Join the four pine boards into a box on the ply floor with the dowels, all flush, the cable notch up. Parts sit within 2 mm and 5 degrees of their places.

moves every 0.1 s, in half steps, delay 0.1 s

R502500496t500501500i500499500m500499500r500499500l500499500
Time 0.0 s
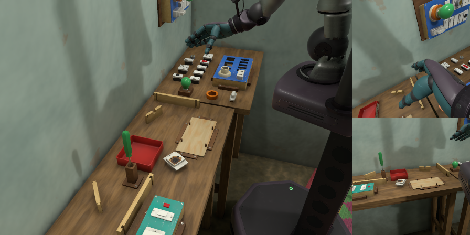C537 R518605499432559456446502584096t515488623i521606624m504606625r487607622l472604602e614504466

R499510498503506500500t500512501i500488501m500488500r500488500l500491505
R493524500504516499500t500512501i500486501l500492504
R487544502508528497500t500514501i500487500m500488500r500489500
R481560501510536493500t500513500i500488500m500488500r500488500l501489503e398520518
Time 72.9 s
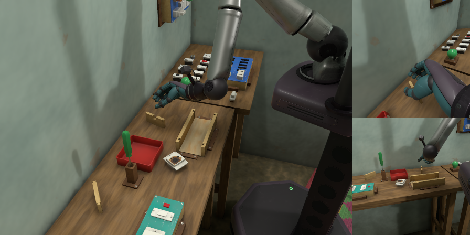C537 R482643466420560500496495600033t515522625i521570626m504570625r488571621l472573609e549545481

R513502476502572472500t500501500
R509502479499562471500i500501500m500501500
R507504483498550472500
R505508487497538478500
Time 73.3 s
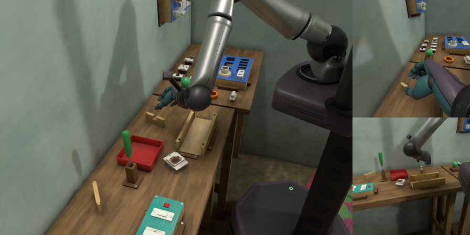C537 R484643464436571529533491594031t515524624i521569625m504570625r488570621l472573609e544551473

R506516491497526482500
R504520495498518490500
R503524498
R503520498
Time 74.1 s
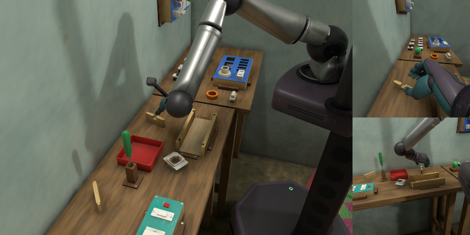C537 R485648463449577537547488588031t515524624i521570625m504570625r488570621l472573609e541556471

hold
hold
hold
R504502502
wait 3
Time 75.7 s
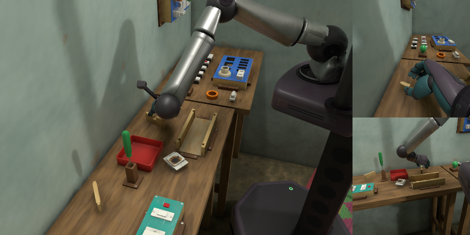C537 R476657471451578538548487587031t515524624i521570625m504570625r488570621l472573609e538564472

R491540504
R497530502
R498518501
hold
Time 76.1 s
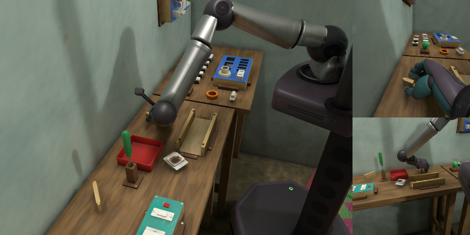C537 R474662472451578539548487587031t515524624i521570625m504570625r488570621l472573609e537568471

hold
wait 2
Rt500505500i500496500m500495500r500496500l500495500
hold
Rt500505500i500496500r500496500l500495500
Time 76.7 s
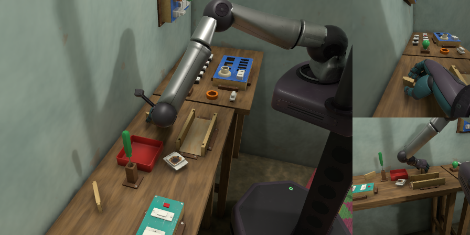C537 R474663472450578538548487587027t515526624i521568625m504568625r488568621l472570609e537569471

Rt500504500i500496500m500495500r500496500l500495500
Rt500504500i500496500r500496500l500495500
Rt500504500i500496500m500495500r500496500l500495500
Rt500504500i500496500m500495500r500496500l500495500
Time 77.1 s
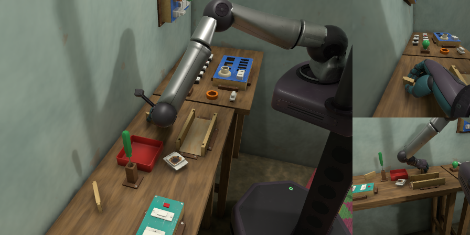C537 R474663472450578538548487587016t515531624i521563625m504562625r488563621l472564609e537569471

Rt500504500i500496500m500495500r500496500l500495500
Rt500504500i500496500m500495500r500496500l501494500
Ri500495500m500495500r500496500l501494500
Rt500502500i500499500m500499500r500494500l500496500
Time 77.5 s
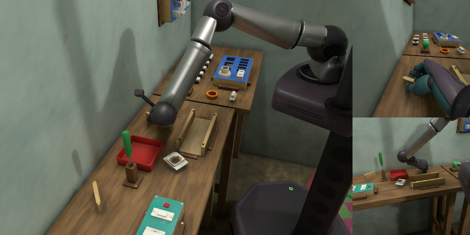C537 R474663472450578538548487587008t515534625i521559626m504557626r488558621l472557609e537569471

Rt501510496i500496498m500499498
Rt502518493i500493496m500497497
Rt502522491i500489496m500495497
R506490501t501520493r500497499
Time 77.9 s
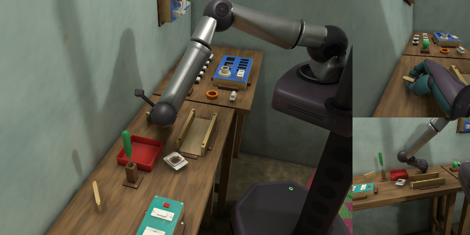C537 R474663472450578538548487587006t516536624i521559625m504557625r487554622l472554609e537569471

R510472500t501519493i499488496
R517446500501498502500m501494498r501496498
R532422500502494503500
R556412500502490506500
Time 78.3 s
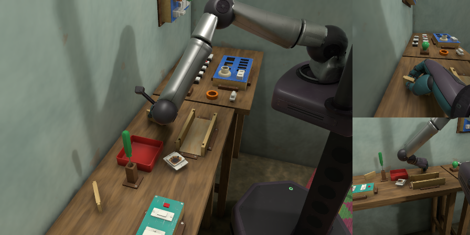C537 R476658472450578538547487587005t516537624i521559625m504556625r488553621l472554609e539563473

R590418500503484508500
R622438500503478508500r500498499e548420547
R643464502503476505500
R648484502501476502500
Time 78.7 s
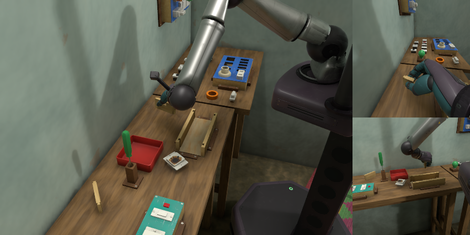C537 R489645472443575534539488591005t516537624i521559625m505556625r488553621l472554609e546548478

R642496503499476496500
R626502502498480494500
R606508501499482491500t499518492
R580514500497488492500
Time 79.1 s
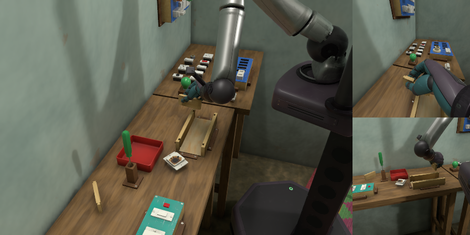C537 R509644472440575527528488595005t516537624i521559625m505556625r488553621l472554609e551542480

R553520499498492494500
R530524498
R516526499
R506522498500500497500
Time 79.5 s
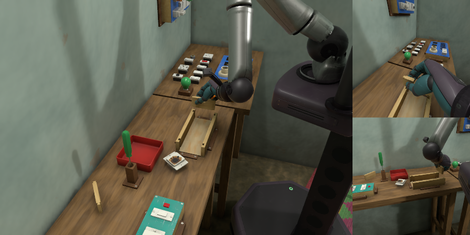C537 R519647472441578523521488597005t516537623i521559625m505556625r488553621l472554609e551542481

R504516499
hold
R503506498
hold
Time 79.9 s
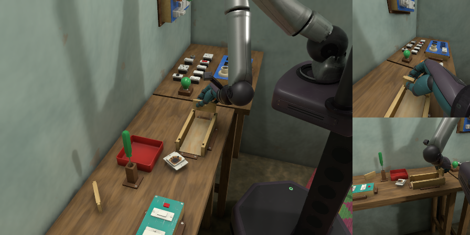C537 R520649472442578523521487597005t516537623i521559625m505556625r488553621l472554609e550543480

hold
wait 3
R503504498503500500500
R503508493509500499500t499518493i500488495
R501512492515502497500
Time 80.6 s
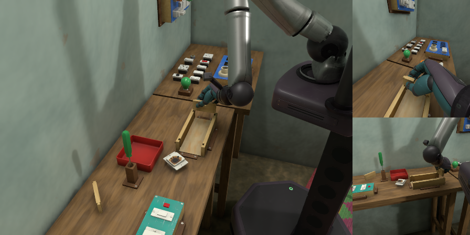C537 R520649472442578524521487597005t516537623i521559625m505556625r488553621l472554609e549544480

R501512492
R501512494
R502512496
R503510498
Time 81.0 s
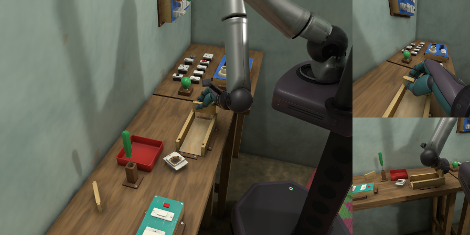C537 R519651471443577529522480596005t516537624i521558625m505556625r488553621l472554609e546547476

R504510499
R504510499
R502512499
R503500500
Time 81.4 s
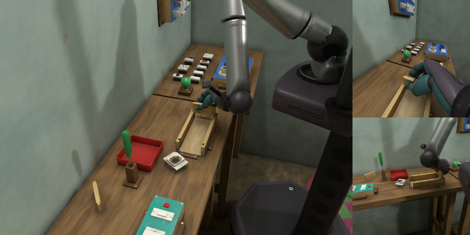C537 R519652471443577529522480596005t516537623i521559625m505556625r488553621l472554609e546548476

R502498499
Rt498517494
hold
hold
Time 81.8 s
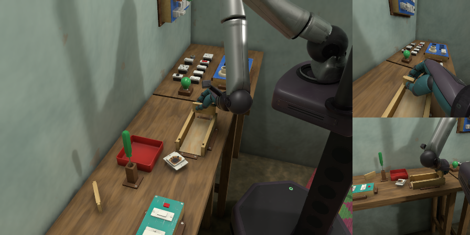C537 R519652471443577529522480596006t516537624i522559625m505556625r488553621l472554609e546547476

hold
hold
R503500498499500498500
R503494498
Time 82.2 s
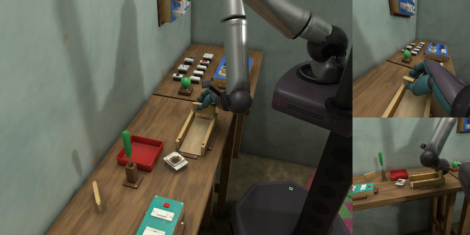C537 R519651471443577529522480596006t516536624i521558625m505556625r487553621l472554609e546547476

R503490498
R504488499
R506490498
hold
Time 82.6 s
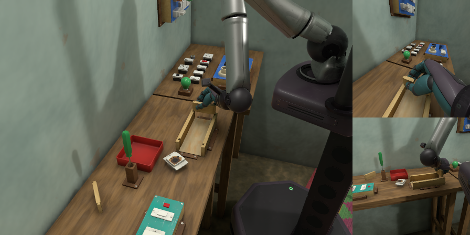C537 R519650471444578528522481596006t516536624i521558625m505556625r487553621l472554609e548545477

R505502497
R503506498
hold
hold
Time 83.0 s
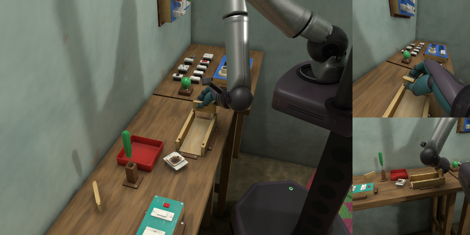C537 R520650471444578528522481596006t516536624i521558625m505556625r487553621l472554609e547546477

R503504498
hold
hold
hold
hold
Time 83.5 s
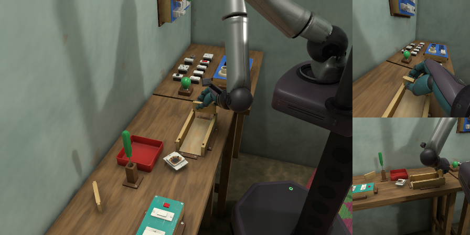C537 R520650471444578528522481596006t516536624i521558625m505556625r487553621l472554609e547546477

R503504500495500503500
R504506502491498504500
R504508502491498504500
R504508502
R503510500497500502500
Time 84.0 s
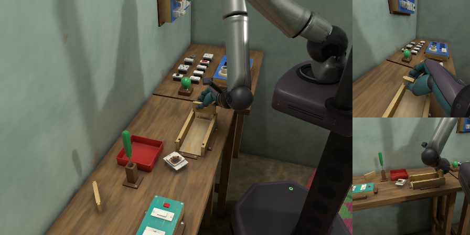C537 R520651471443578525521484596006t516536624i521558625m505556625r487553621l472554609e548545478

R503510500
R503510498
R503510498
R503512498
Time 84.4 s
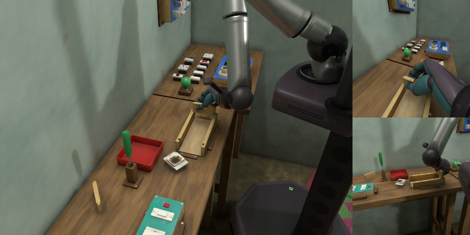C537 R520652471442578524521486597006t516536624i521558625m505556625r487553621l472554609e547546479

R502500499
hold
hold
hold
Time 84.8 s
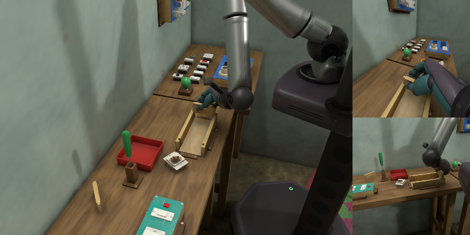C537 R520652471442578524521486597006t516536624i521558625m505556625r487554621l472554609e548546479

hold
Ri499489496m500494496r501496498
hold
R503500498498500497500
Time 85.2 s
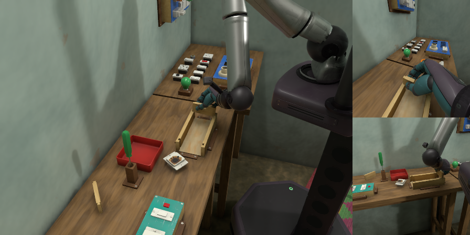C537 R519652471442578524521486597006t516536624i521558625m504556625r488553621l472554609e548546479

R500498497498500494500
R499496498497500492500r500498499
R499496498497500492500
R500498500496500491500
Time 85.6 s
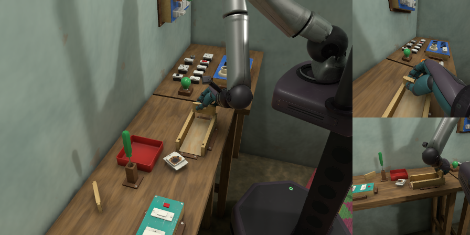C537 R519651471444580523521486597006t516536624i521558625m504556624r488553621l472554609e549544480

R500498500497500492500
R502492499498500494500
R503490498
R505488497499502498500
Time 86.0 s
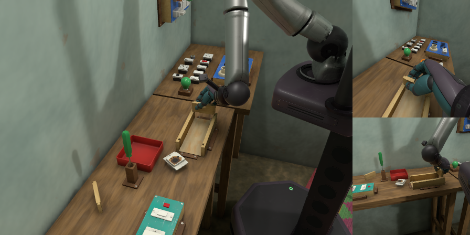C537 R519650472448582522520487597006t516536624i521558625m504556624r488553621l472554609e551542481

R507492495499504498500
R507498495
R505504497
R503506498
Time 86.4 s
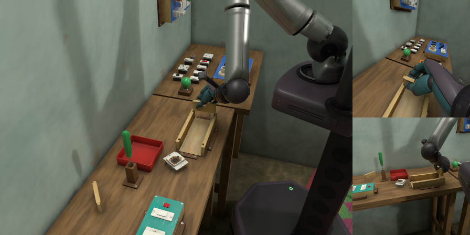C537 R519649471449583522521487597006t516536624i521558625m504556624r488553621l472554609e551542481

hold
R503504498
hold
hold
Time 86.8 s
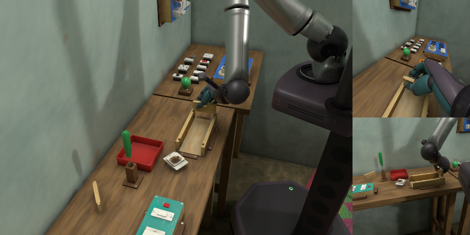C537 R519650471449583523521487597006t516536624i521558625m504556624r488553621l472554609e551542481

Rm500495498r501497499
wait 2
R503504500498500504500
R504506502496498508500
R503510505
R504510502
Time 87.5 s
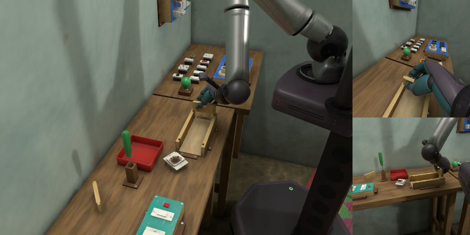C537 R519650472446582521521489597006t516536624i521558625m504556624r488553621l472554609e551542481

R503510500500498503500
R503510498
R503510498
R503510498
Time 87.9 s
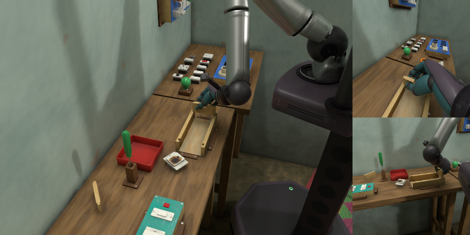C537 R519652472445581520520489597006t516536624i521558625m504556624r488553621l472554609e550543481

R502510499
R502512499
R503514498
R503516498
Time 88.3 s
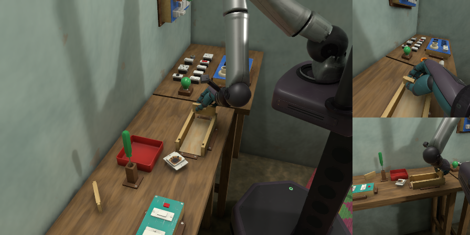C537 R519653472445581520520489597006t515536624i521558625m504556625r488553621l472554609e549545481

R503516498
R503516498
R503516498
R503516498
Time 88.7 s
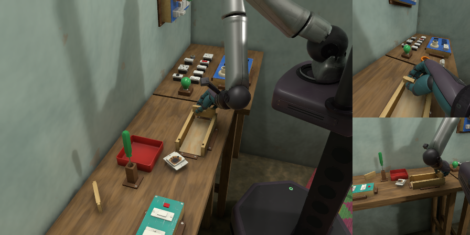C537 R519655472445581520520489597006t515536624i521558625m504556625r488553621l472554609e548546481

R503516498
R503516498
R503516498
R503516498
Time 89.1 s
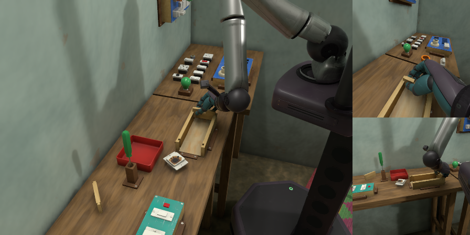C537 R519658472445581520520489597006t515536624i521558625m504556625r488553621l472554609e546549480

R503516498
R502518499
R502518499
R502516499
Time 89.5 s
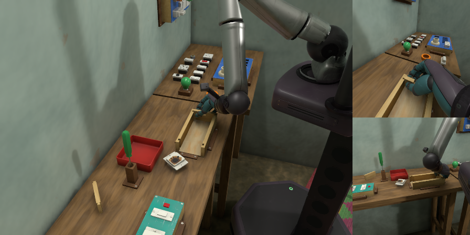C537 R519661472445581520520489597006t515536624i521558625m504556625r488553621l472554609e545551480

R503512498
hold
hold
Rt499517494i499490496r500498499
R503500498t500508498i499495499m500498500r500499499
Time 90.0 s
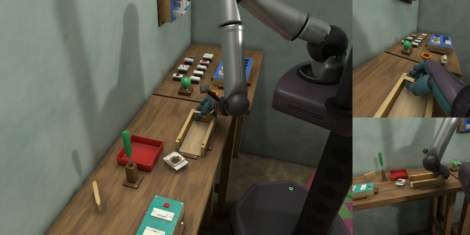C537 R519662472445581520520489597006t516536624i521558625m504556625r488553621l472554609e544552480

R503498498t500499500i500501500m500501500r500501500
R503492498t500497500i501503500m500503500r500502500l500503500
R502476496t500496500i501504500m500504500r500504500l500505500
R500454493499498498500t500489500i500511500m500512500r500509500l501513500
R496426483499496496500i500511500r500514500l500512500e544438528
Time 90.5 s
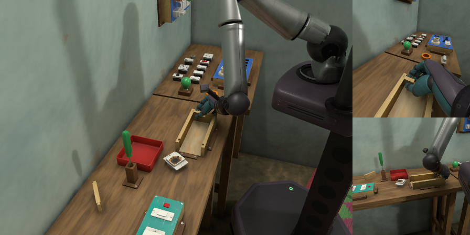C537 R519659471445581520520489597014t516532624i522562625m504560625r488557621l472558609e546549480

R491406470497490492500i500508500r500510500
R481400438498480487500i500501500r500507501l500507500
R469408407498470480500
R457436376497460475500t499500500
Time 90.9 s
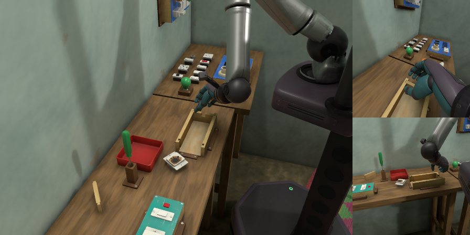C537 R517645465448584516513490599032t516524624i521571625m504569625r488570622l472571609e555536480

R453464360497454471500
R449484350498450470500
R451494346499446471500e469530470
R451498344500444473500e465538468
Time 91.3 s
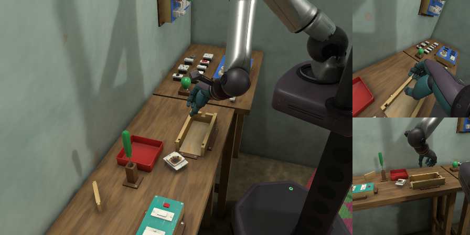C537 R509639443461592503486491599031t515524624i521570625m504569625r488570622l472572609e553536473

R451500344502440474500
R449498343504438475500
R447498344506434477500
R444500347507430478500
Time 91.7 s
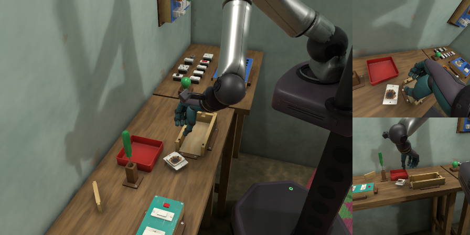C537 R501638417476597494454494589031t515524624i521570625m504570625r488570622l472572609e548542463

R439500350509426479500
R431500356512422482500
R422500364516418484500
R415500382518416487500
